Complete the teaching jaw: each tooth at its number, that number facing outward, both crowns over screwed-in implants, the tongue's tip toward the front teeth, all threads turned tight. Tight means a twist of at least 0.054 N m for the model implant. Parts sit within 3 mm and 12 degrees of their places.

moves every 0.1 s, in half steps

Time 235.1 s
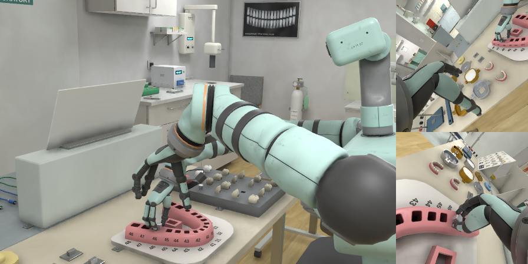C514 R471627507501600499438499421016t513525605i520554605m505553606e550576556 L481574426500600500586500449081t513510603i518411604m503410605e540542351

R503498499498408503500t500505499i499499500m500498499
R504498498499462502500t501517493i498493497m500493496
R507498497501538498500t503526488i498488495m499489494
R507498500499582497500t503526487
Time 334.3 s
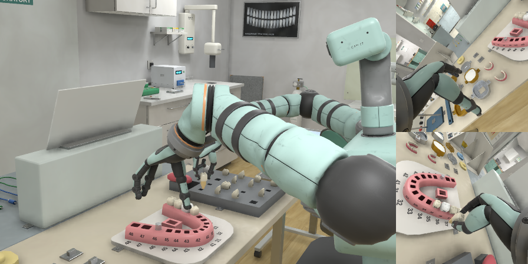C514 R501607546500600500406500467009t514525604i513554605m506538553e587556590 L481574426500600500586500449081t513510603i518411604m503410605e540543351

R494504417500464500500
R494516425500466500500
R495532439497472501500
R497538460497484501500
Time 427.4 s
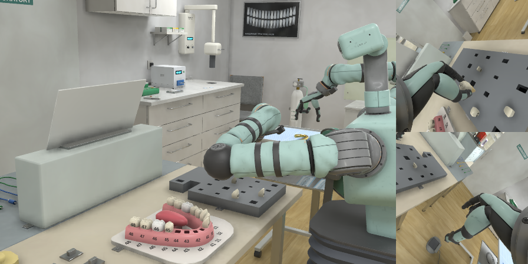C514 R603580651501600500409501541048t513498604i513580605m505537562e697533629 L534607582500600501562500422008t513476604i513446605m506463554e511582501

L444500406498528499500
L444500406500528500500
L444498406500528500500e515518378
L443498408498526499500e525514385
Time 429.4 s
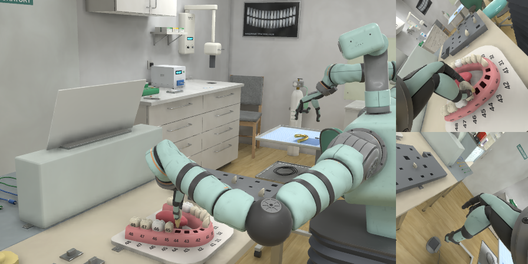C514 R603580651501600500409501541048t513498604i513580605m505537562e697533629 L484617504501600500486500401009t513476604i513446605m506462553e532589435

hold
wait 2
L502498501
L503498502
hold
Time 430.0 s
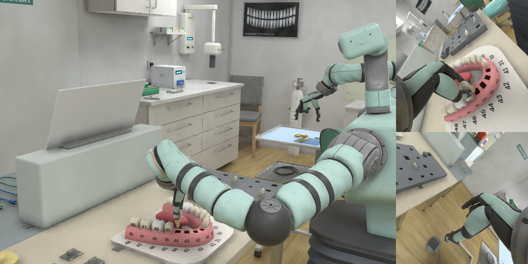C514 R603580651501600500409501541048t513498604i513580605m505537562e697533629 L485617504501600500486500401009t513476604i513446605m506462553e532589435

hold
hold
L503508499502502501500
L503522499
L501528498502502501500
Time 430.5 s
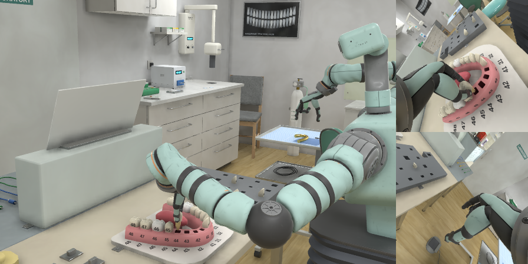C514 R603580651501600500409501541048t513498604i513580605m505537562e697533629 L485620504500600501485501401009t513476604i513446605m506462553e532591435

L502528501502502501500
L502522501
L503518499
L503512499
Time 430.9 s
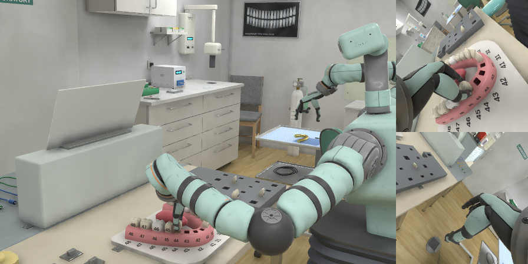C514 R603580651501600500409501541048t513498604i513580605m505537562e697533629 L485626504500600501484501401009t513476604i513446605m506462553e533595436

L501508498t501490498i502511497
L501500498t500497499i500504499
Lt500501500i500499500
Lt500501500i500499500
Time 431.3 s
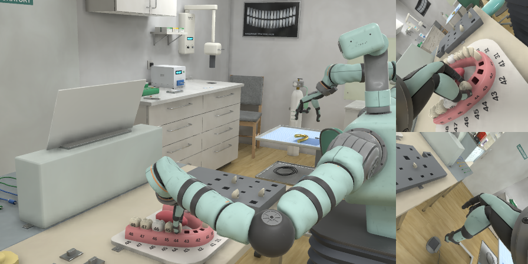C514 R603580651501600500409501541048t513498604i513580605m505537562e697533629 L484627504500600501484501401010t513477604i513445605m506462553e533595436

L503496499t500502500i500498500
Lt500502500i500498500
Lt500504500i500496500
Lt501500500i500499500m500500501
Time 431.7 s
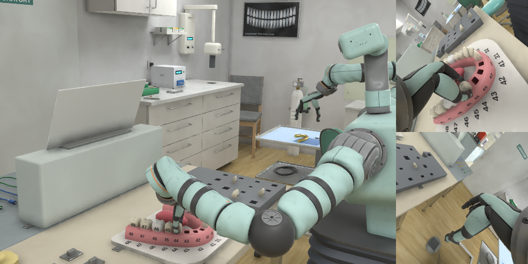C514 R603580651501600500409501541048t513498604i513580605m505537562e697533629 L485627504500600501484501401014t513479604i512443606m506462553e533595436

L503482499t500504500i500496500m500501504
L503462499m500500505
L508448510500494500500m499500505
L520442528500484500500m499500505e493476496
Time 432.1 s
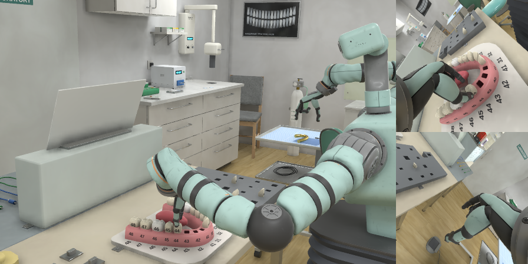C514 R603580651501600500409501541048t513498604i513580605m505537562e697533629 L485620505500600501486501401019t513482604i512439606m506463557e532591435

L533448548500474500500m499501504e495482497
L540464562500468500500m500501503e494486501
L546480568500466500500m500500502e491490506
L549488571501466498500e487496513
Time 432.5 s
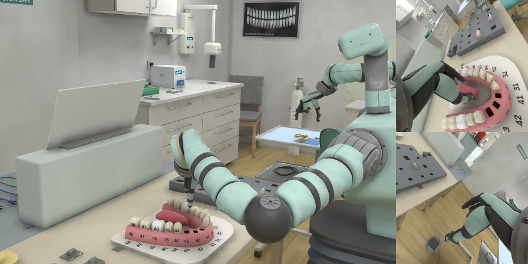C514 R603580651501600500409501541048t513498604i513580605m505537562e697533629 L493612518499600500508500400019t513483604i513438606m505464561e531587435

L548494572503464499500
L546496573502464501500
L548496572503466499500
L550496573503466499500e463510557
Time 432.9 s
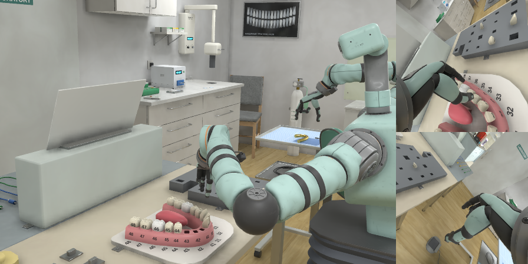C514 R603580651502600500409501541048t513498604i513580605m505537562e697533629 L503612534500600500535500406019t512483604i513438606m505463562e525586442

L548498572500466500500e458514571
L547498571500466500500e458510582
L548496572503466499500e461504592
L548496572503466499500e464500603
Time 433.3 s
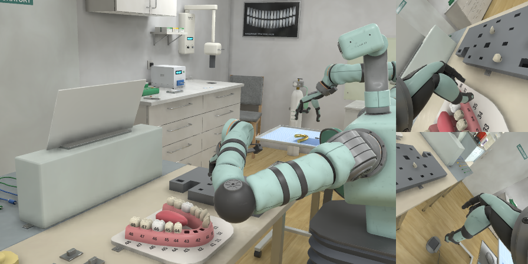C514 R603580651502600500409501541048t513498604i513580605m505537562e697533629 L514612550500600500558500418019t513483604i513438606m505463562e516588460

L548498572500466500500e468494611
L549502571500464500500e477490616
L545510566501466498500
L539522557501468498500
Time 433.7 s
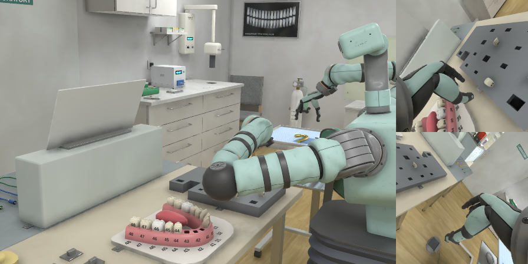C514 R603580651502600500409501541048t513498604i513580605m505537562e697532629 L524613566500600499577500436019t512483604i513438606m505463562e511586484

L529528540502476501500
L516530523502486501500
L509522508501492498500
hold
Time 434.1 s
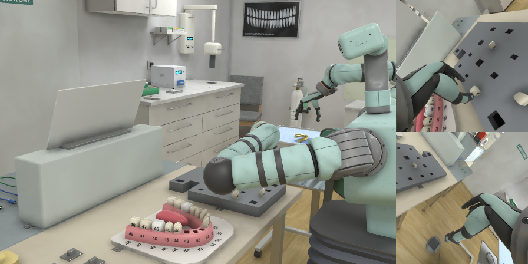C514 R603580651501600500409501541048t513498604i513580605m505537562e697533629 L528620572500600499585500447019t512483604i513438606m505463562e512587495

hold
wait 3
L499498497
hold
hold
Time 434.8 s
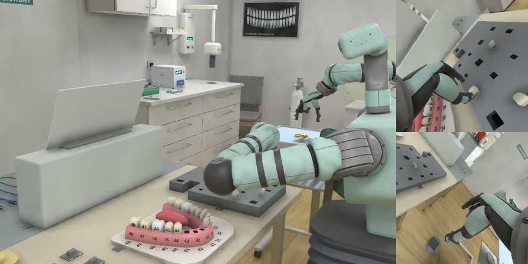C514 R603580651501600500409501541048t513498604i513580605m505537562e697533629 L528620572500600500585499447019t512483604i513438606m505463562e512588495

L501500496
L501512496
L501524496
L501528496
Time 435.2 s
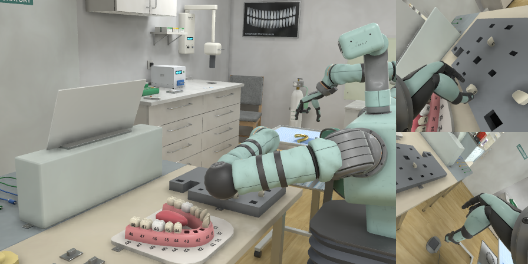C514 R603580651501600500409501541048t513498604i513580605m505537562e697533629 L528624572500600500585499447019t512483604i513438606m505463562e512590494

L499526497t500498500i500504500
L501522498t500495500i500506500
L501514498i500506500
L502506497502500501500i500506499
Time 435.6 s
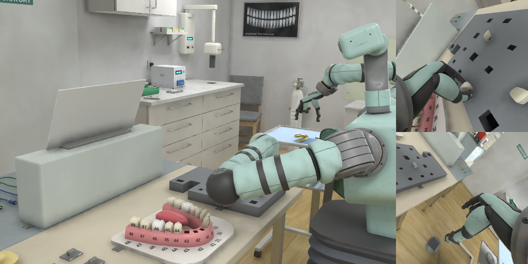C514 R603580651501600500409501541048t513498604i513580605m505537562e697533629 L528629572500600500585500447013t513479604i513444606m505463562e514594493

L502502497t500497500i500505499
Lt500497500i500504500
Lt500496500i500499500
Lt500499500i500499500
Lt500496499i501506498
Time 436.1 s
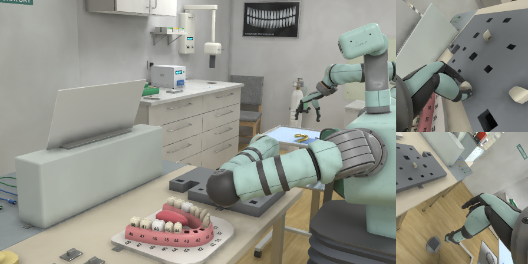C514 R603580651501600500409501541048t513498604i513580605m505537562e697533629 L528629572500600500585500447010t513476604i513445605m505463562e514594493

L499494497t501491498i502512497m500500497
L499474497t501487496i502516495
L501450496
L496428488500508500500t501485496m500500497
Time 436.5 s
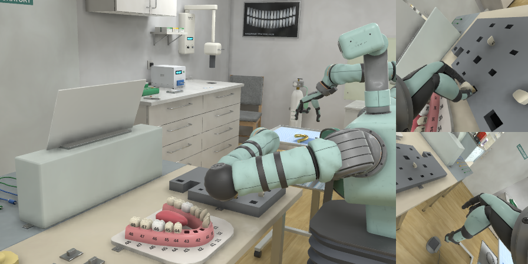C514 R603580651501600500409501541048t513498604i513580605m505537562e697533629 L528622571500600500584500446008t513476604i513448605m505463559e513591493

L489418476500516500500e486456474
L475430450500524500500m500500497e491476434
L463448425500532500500e501494396
L454466413500536500500m500500498e516504377
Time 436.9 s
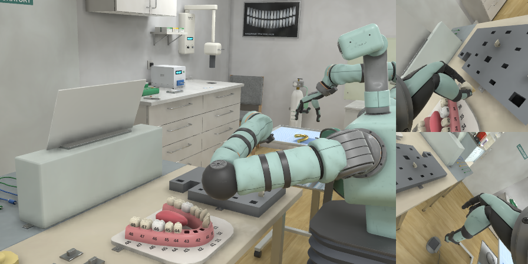C514 R603580651501600500409501541048t513498604i513580605m505537562e697533629 L521608560500600501572501430008t513476604i513448605m505463556e511585479

L452480409500538500500e531508369
L453490407498538499500m500500498e542506374
L452494409497536501500e548502386
L451496411499536502500e554498396
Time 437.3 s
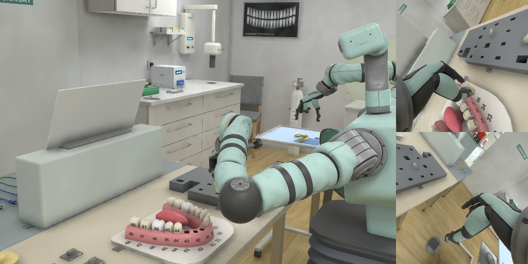C514 R603580651501600500409501541048t513498604i513580605m505537562e697533629 L510607540500600500549500413008t513476604i513448605m505463554e519585451

L451498411499536502500m500499498e554496411
L452500409499538502500e552498429
L452500409500538500500e545502446
L452500409498536499500e537508462
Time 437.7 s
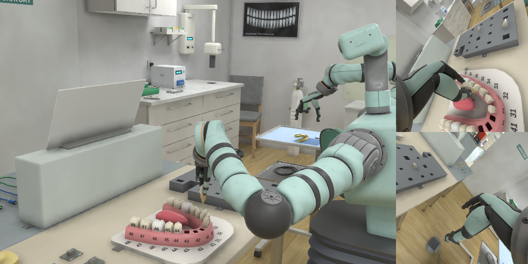C514 R603580651501600500409501541048t513498604i513580605m505537562e697533629 L499607520500600501523501403008t513476604i513448605m505462553e531585434

L453506412497536501500
L461520422497532501500
L470534437497526501500
L482540462497516501500
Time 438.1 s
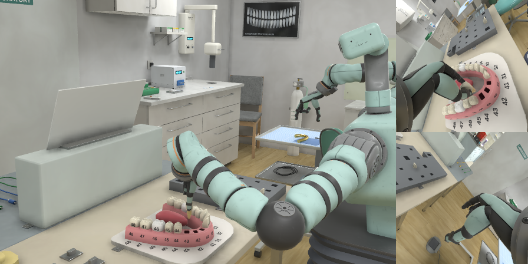C514 R603580651501600500409501541048t513498604i513580605m505537562e697533630 L491612504500600501501501400008t513476604i513448605m505462553e536588430

L492540483
L499524494
hold
hold
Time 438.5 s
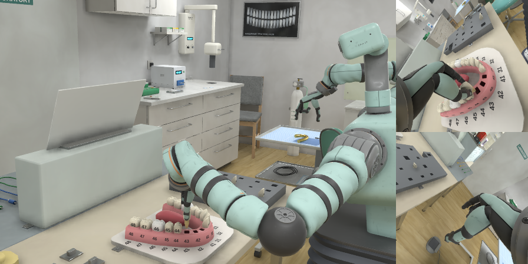C514 R603580651501600500409501541048t513498604i513580605m505537562e697533630 L490617503500600500500500400008t513476604i513448605m505462553e537592430

hold
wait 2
L502498501
L503498502
hold
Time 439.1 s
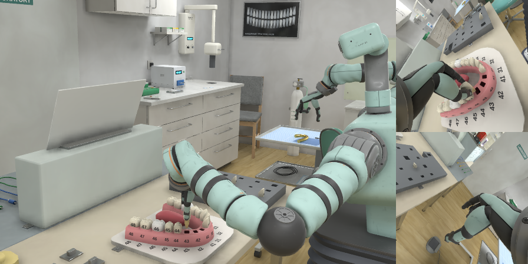C514 R603580651501600500409501541048t513498604i513580605m505537562e697533630 L490617503500600500500500400008t513476604i513448605m505462553e537592430

hold
hold
L503510499500502500500
L503524499502504501500
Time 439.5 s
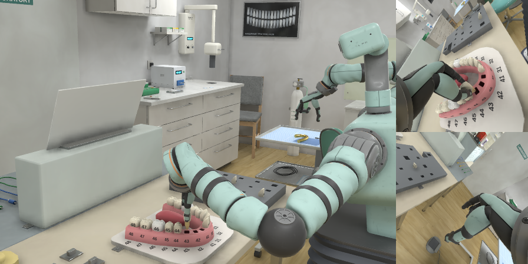C514 R603580651501600500409501541048t513498604i513580605m505537562e697533629 L490619503500600500499500400008t513476604i513448605m505462553e537592431

L502530501502506501500
L502528501501506503500
L501522498
L501516498e504520505
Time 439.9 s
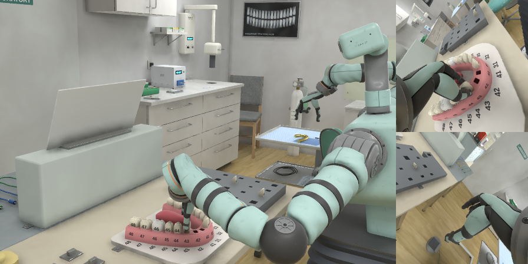C514 R603580651501600500409501541048t513498604i513580605m505537562e697533630 L490625504499600501496501400008t513475604i513447605m505462553e539597431

L503512499
L503508499t502489497i502510497
Lt500496499i500503499
Lt500501500i500499500
